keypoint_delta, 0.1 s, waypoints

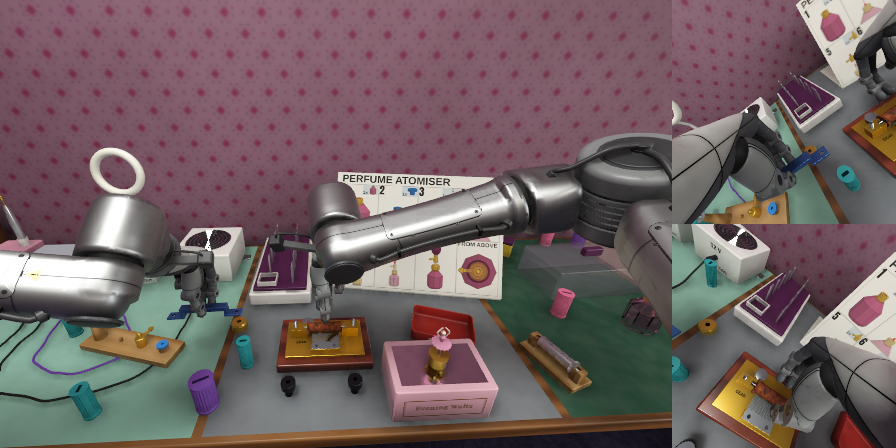R -22 409 453, 1 97 -26, -5 26 96, 31, tips 15 27 134, 25 74 136, 7 74 135, -11 43 71. L -237 371 424, 0 100 0, 4 0 -100, 8, tips 16 -37 134, 26 -62 135, 7 -61 136, -11 -46 60. Base. Camera 1299, 0 44 90, 100 0 0

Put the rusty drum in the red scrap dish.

R500504500500502504500500496t500502500i500498499m500498499r500500500 L499500499500499510501499493t502478491i498510496m498512495r500501501 B500500500
